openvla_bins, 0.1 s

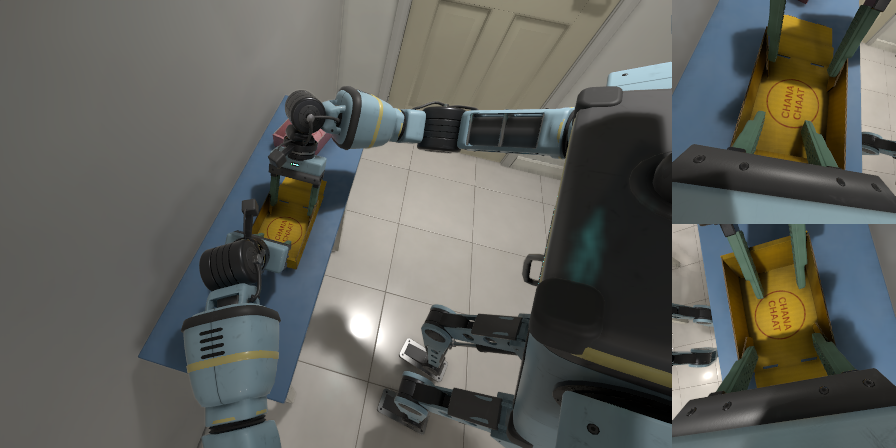R -99 -44 727, -19 84 51, -96 -26 8, 77. L -136 39 691, 11 -12 99, 96 26 -8, 52. Base. Camera 635, 7 -52 -85

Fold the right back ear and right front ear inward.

128 127 128 129 128 128 179 128 128 128 128 128 128 120 128 128 128
